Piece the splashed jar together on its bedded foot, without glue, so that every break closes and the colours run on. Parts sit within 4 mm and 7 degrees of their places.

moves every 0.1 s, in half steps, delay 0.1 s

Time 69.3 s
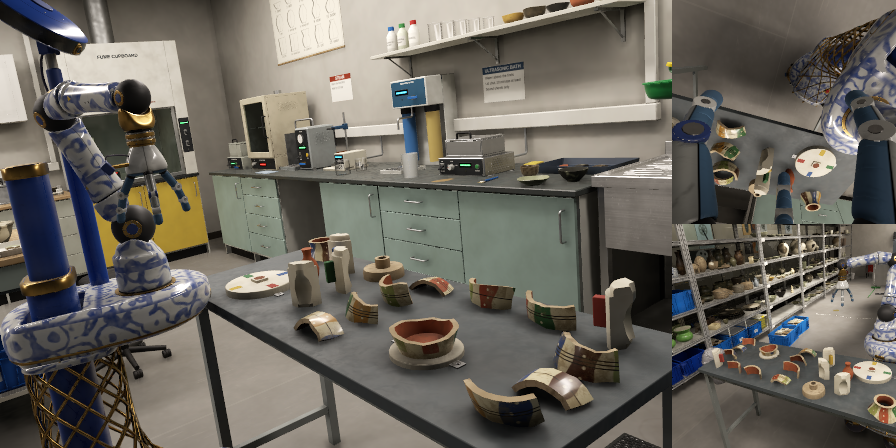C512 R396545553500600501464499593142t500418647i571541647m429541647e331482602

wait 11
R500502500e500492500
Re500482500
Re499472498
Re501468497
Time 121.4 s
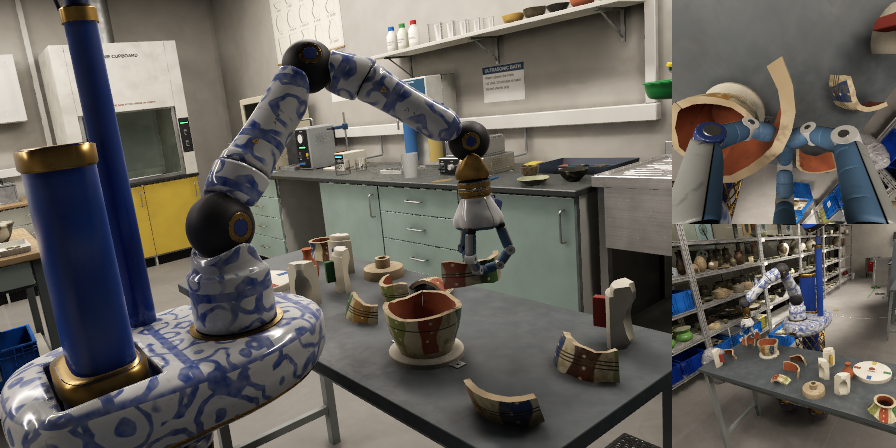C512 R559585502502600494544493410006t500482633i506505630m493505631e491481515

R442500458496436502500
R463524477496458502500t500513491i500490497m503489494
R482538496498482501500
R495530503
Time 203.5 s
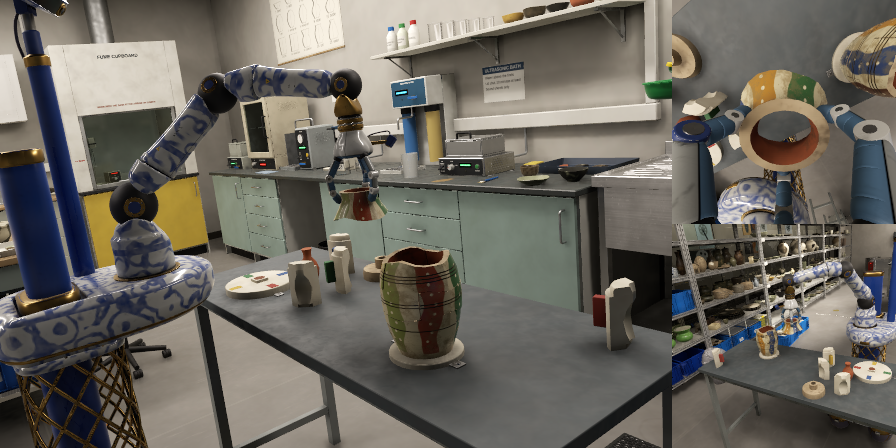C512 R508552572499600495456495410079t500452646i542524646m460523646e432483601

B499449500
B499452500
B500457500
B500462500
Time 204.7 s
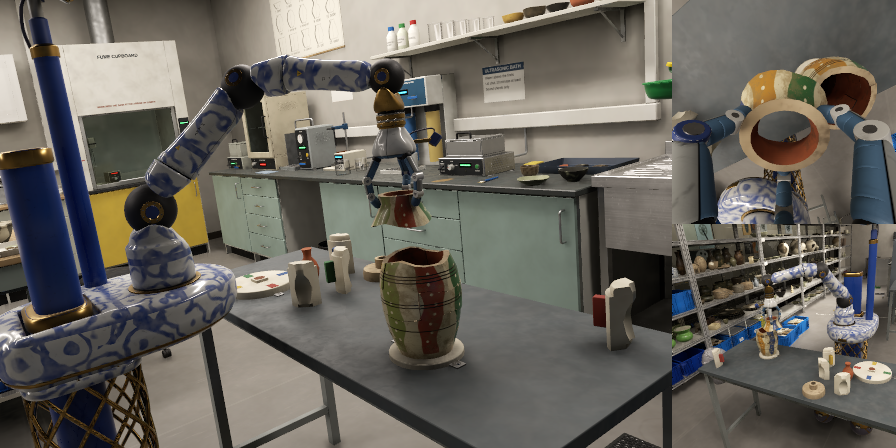C512 R528552541499600495456496410079t500452646i542524646m461523646e452483570

hold
R499516503
R499534503
R499526503
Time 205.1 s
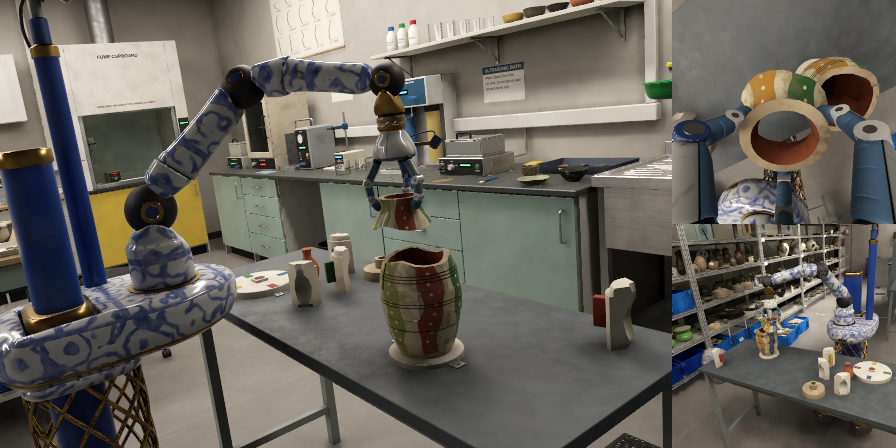C512 R528553541499600495456496410079t500452646i542524646m461523646e452483570

hold
hold
R500498500
hold
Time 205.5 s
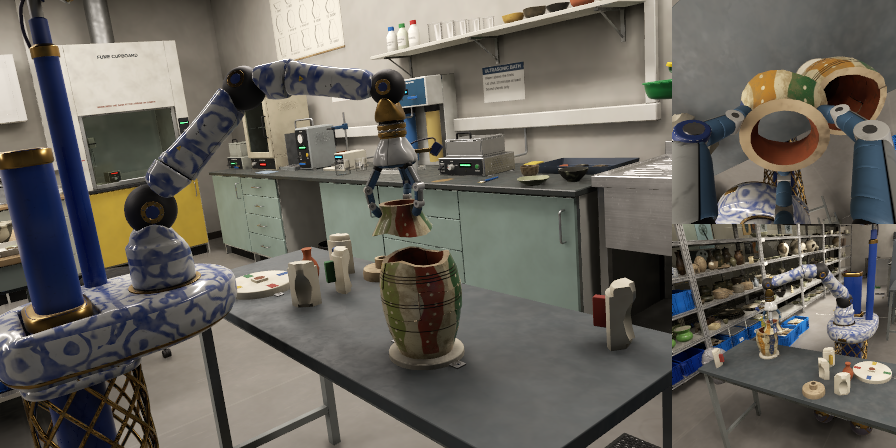C512 R528557541499600495456496410079t500452646i542524646m461523646e453484570

hold
hold
R500496479502500499500
R502498456
R504500435502500499500
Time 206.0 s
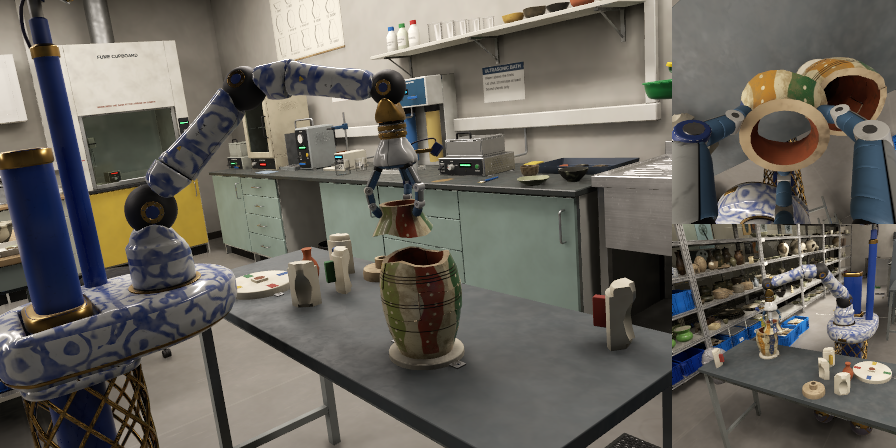C512 R529557540499600496456496410079t500452646i542524646m461523646e453484570

R505500427
R503500424502502499500
R504500421
R503502428502500499500t501515498i471489493
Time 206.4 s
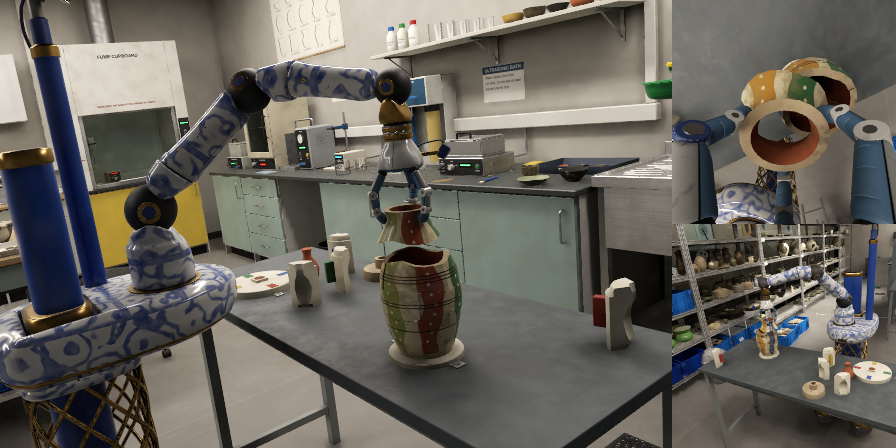C512 R530557525499600497455497411079t500452646i542524646m461523646e457486561

R502508440502500499500
R502516461
R501522481
R500514496
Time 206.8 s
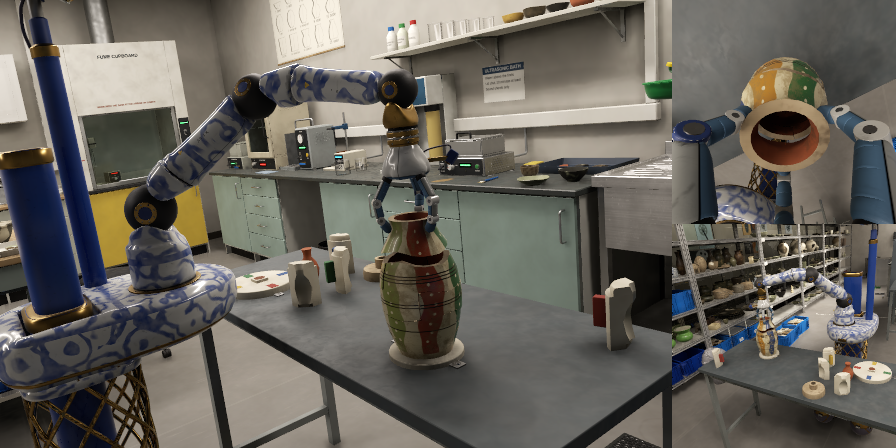C512 R530560512500600499455499411079t500452646i542525646m460523646e460490553

hold
hold
hold
R500500500
R500504500t501514498i472488493
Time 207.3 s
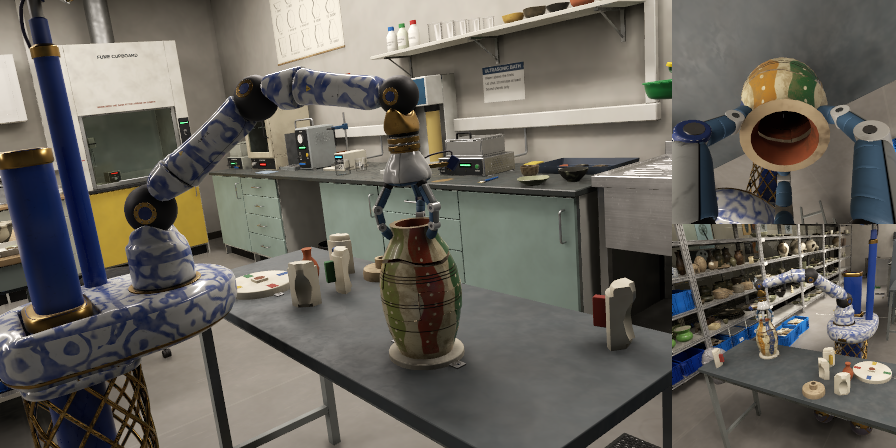C512 R530562512500600499455499411079t500452646i542525646m460523646e460491553

R500506500
R498506501500498500500
R498506501
R500504500
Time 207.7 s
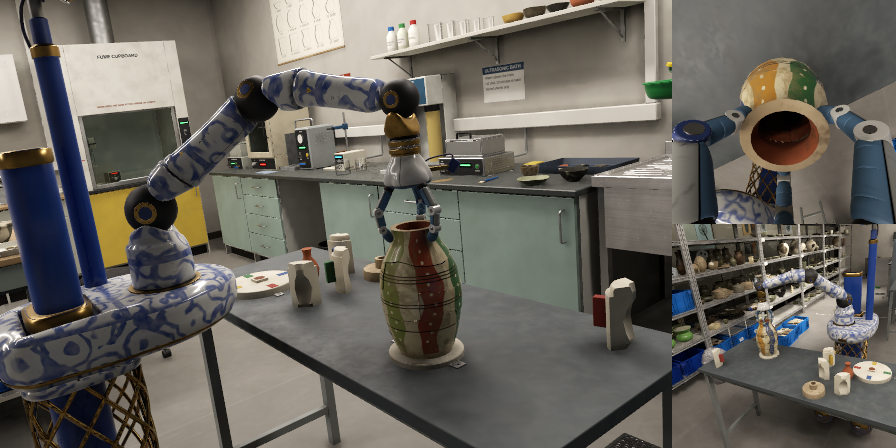C512 R530563512500600499456499410079t500452646i542525646m460523646e461491553

R500504500
R500498500
hold
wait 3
Rt501513498m527491493
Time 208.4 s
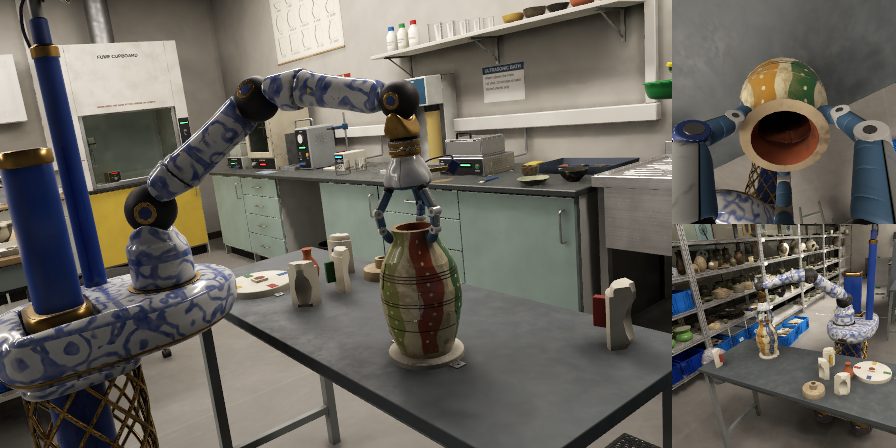C512 R530564512500600498456499410081t500451647i543525647m460523646e461491554

Rt500507500i486494498m514495498
Rt500501500i500500501m500499500
Rt500499500i501500500m499500500
R500498500t500499500i501501500m499501500
Rt500498500i501501500m499501500
Rt500498500i501501500m498502500
Rt500492500i506504500m492505500
Rt500488500i511506500m488507500
Ri509505500
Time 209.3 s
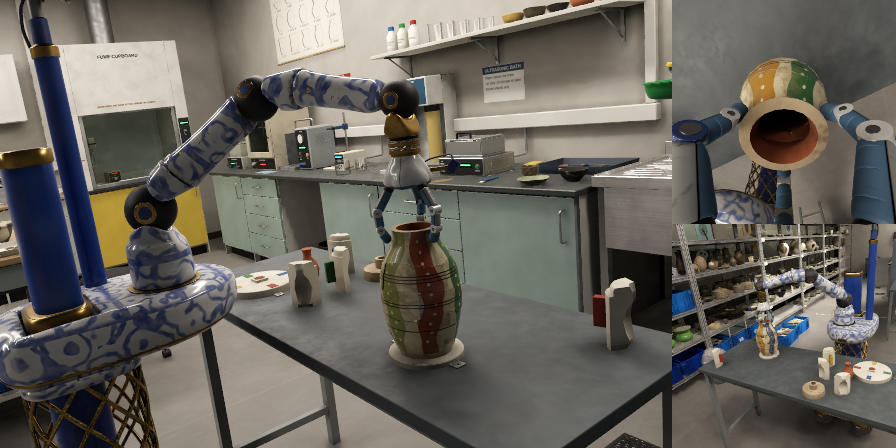C512 R530563512500600498456499410094t500444647i548528647m454527647e461491553

hold
Rt500499500
hold
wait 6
R500496500
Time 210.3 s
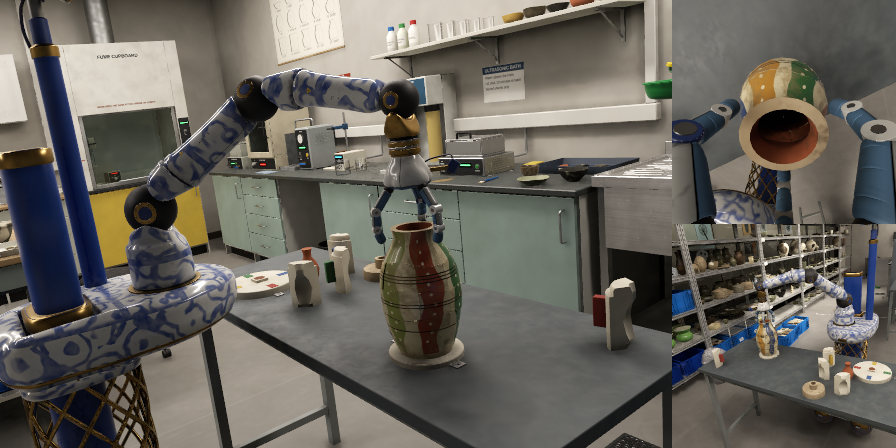C512 R530563512500600498456499410109t500437647i555532647m446531646e461491553

R500494500
R500488500
R500478500
R499460498
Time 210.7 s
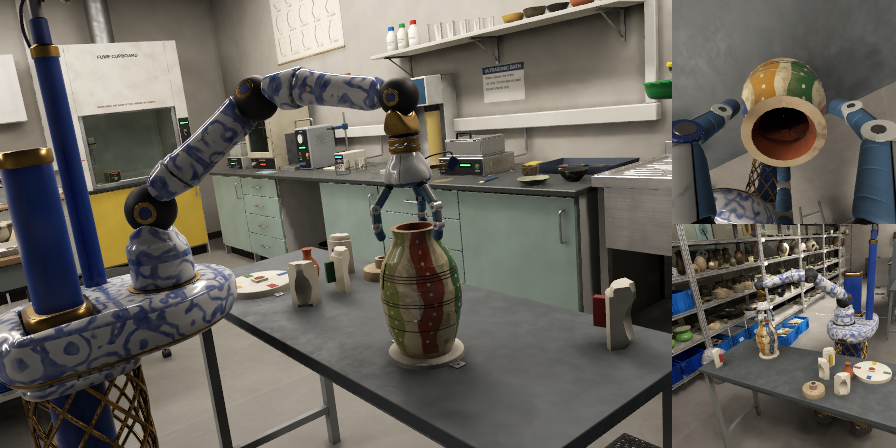C512 R530562512500600498456499410109t500437647i555532647m446531646e461491553

R499438498
R493428486500504500500
R480430463500510500500
R469450437501516502500
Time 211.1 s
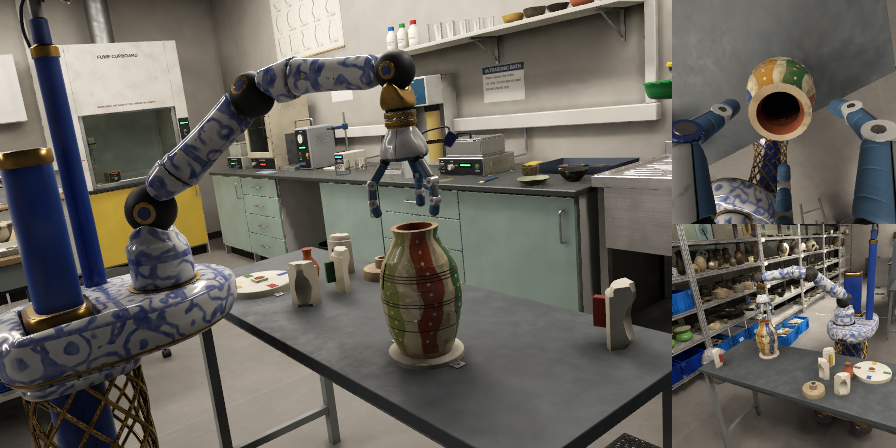C512 R529549510500600498454499411109t500437647i555532647m446531646e459489551

R460474419501520502500
R455494411500522500500
R454500409500522500500
R457500414498520501500
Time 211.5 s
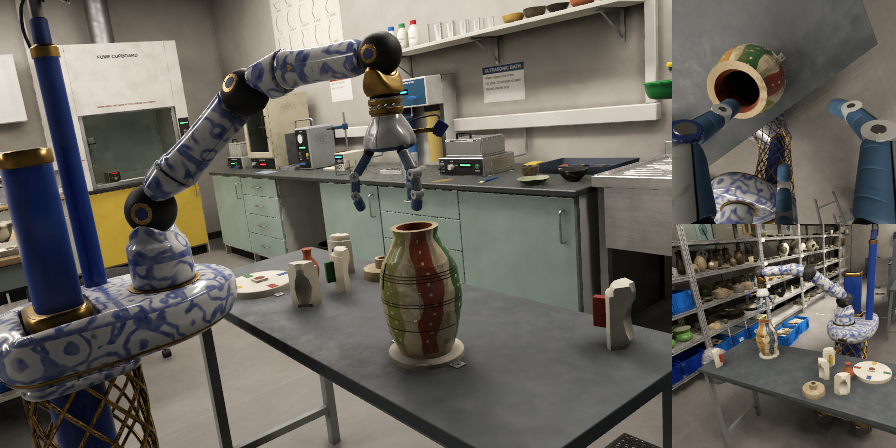C512 R521544492500600499441499419109t500437647i555532647m446531646e457487543

R461500421498516501500
R467498434500512500500
R473500449500510500500
R482500466
